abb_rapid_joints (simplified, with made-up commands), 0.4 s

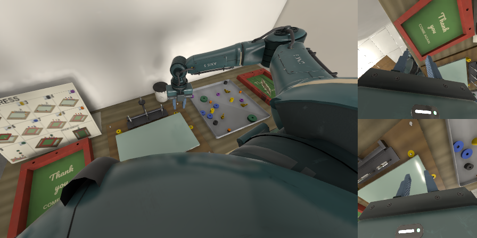R joints 91 53 -108 103 -94 73 -107, 450 -254 923, 1 0 -100, -37 -93 0, 35. L joints 91 87 -85 129 -86 96 -93, 317 351 1044, -1 0 -100, 71 -71 -1, 45. Torso joints 447. Base. Head -31 53. Camera 93 -38 1367, 52 -31 -80, -51 -86 0
T_ROB_R: MoveAbsJ [90.6,52.8,-107.6,103.5,-94.2,73.2,-106.8], v10, fine, tool0;
T_ROB_R: g_MoveTo 34.9;
T_ROB_L: MoveAbsJ [91.4,87.0,-85.1,129.3,-85.6,95.6,-92.5], v10, fine, tool0;
T_ROB_L: g_MoveTo 45.3;
Set_torso [447.1];
Set_base [0.0,0.0,0.0];
Set_head [-30.9,53.0];

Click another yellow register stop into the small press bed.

T_ROB_R: MoveAbsJ [90.0,69.1,-110.8,102.9,-95.3,69.9,-118.6], v400, fine, tool0;
T_ROB_L: MoveAbsJ [91.5,86.9,-85.0,129.3,-85.5,95.8,-92.5], v10, fine, tool0;
Set_base [-0.2,-0.2,0.0];
